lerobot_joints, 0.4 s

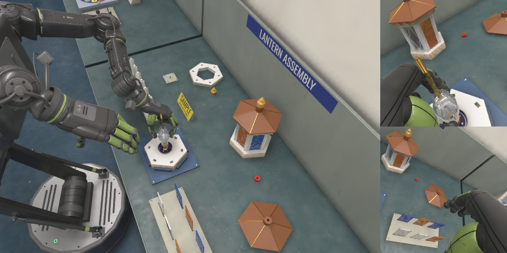R joints 1 126 22 122 107 -60 46, 399 -285 1201, 0 0 -100, 100 0 0, 96, tips 15 -12 123, 21 106 124, 4 106 125, -13 107 122, -28 104 102. L joints 70 20 -89 99 33 -66 99, 509 -54 895, 2 -36 -93, -100 -6 1, 41, tips 15 -19 124, 24 -75 126, 6 -75 125, -10 -40 65, -22 -40 59. Torso joints 444. Base. Camera 547 -664 1731, 6 60 -80, 100 -10 0
{"right_j1.pos": 1.3, "right_j2.pos": 126.4, "right_j3.pos": 22.2, "right_j4.pos": 122.5, "right_j5.pos": 106.8, "right_j6.pos": -59.6, "right_j7.pos": 46.1, "right_grip.pos": 100, "right_thumb_x.pos": 14.9, "right_thumb_y.pos": -12.0, "right_thumb_z.pos": 123.1, "right_index_x.pos": 21.1, "right_index_y.pos": 105.6, "right_index_z.pos": 124.2, "right_middle_x.pos": 3.9, "right_middle_y.pos": 106.3, "right_middle_z.pos": 125.3, "right_ring_x.pos": -12.6, "right_ring_y.pos": 106.7, "right_ring_z.pos": 121.6, "right_little_x.pos": -28.2, "right_little_y.pos": 104.4, "right_little_z.pos": 102.2, "left_j1.pos": 69.7, "left_j2.pos": 19.9, "left_j3.pos": -89.5, "left_j4.pos": 98.7, "left_j5.pos": 32.6, "left_j6.pos": -66.1, "left_j7.pos": 99.3, "left_grip.pos": 43, "left_thumb_x.pos": 14.6, "left_thumb_y.pos": -18.8, "left_thumb_z.pos": 124.1, "left_index_x.pos": 23.5, "left_index_y.pos": -75.2, "left_index_z.pos": 125.7, "left_middle_x.pos": 6.4, "left_middle_y.pos": -74.6, "left_middle_z.pos": 125.2, "left_ring_x.pos": -9.6, "left_ring_y.pos": -40.4, "left_ring_z.pos": 65.2, "left_little_x.pos": -21.8, "left_little_y.pos": -39.9, "left_little_z.pos": 58.6, "t1.pos": 443.8, "forward.pos": 0.0, "left.pos": 0.0, "turn_left.pos": 0.0}

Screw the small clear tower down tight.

{"right_j1.pos": 1.3, "right_j2.pos": 126.4, "right_j3.pos": 22.3, "right_j4.pos": 122.5, "right_j5.pos": 106.8, "right_j6.pos": -59.6, "right_j7.pos": 46.2, "right_grip.pos": 100, "right_thumb_x.pos": 14.9, "right_thumb_y.pos": -12.0, "right_thumb_z.pos": 123.1, "right_index_x.pos": 21.1, "right_index_y.pos": 105.6, "right_index_z.pos": 124.2, "right_middle_x.pos": 3.9, "right_middle_y.pos": 106.3, "right_middle_z.pos": 125.3, "right_ring_x.pos": -12.6, "right_ring_y.pos": 106.7, "right_ring_z.pos": 121.6, "right_little_x.pos": -28.2, "right_little_y.pos": 104.3, "right_little_z.pos": 102.2, "left_j1.pos": 65.0, "left_j2.pos": 3.1, "left_j3.pos": -85.5, "left_j4.pos": 88.9, "left_j5.pos": 24.1, "left_j6.pos": -102.2, "left_j7.pos": 133.1, "left_grip.pos": 43, "left_thumb_x.pos": 14.7, "left_thumb_y.pos": -18.7, "left_thumb_z.pos": 124.2, "left_index_x.pos": 23.5, "left_index_y.pos": -75.4, "left_index_z.pos": 125.7, "left_middle_x.pos": 6.4, "left_middle_y.pos": -74.7, "left_middle_z.pos": 125.2, "left_ring_x.pos": -9.6, "left_ring_y.pos": -40.4, "left_ring_z.pos": 65.4, "left_little_x.pos": -20.7, "left_little_y.pos": -38.9, "left_little_z.pos": 59.5, "t1.pos": 443.8, "forward.pos": -0.1, "left.pos": 0.1, "turn_left.pos": 0.0}
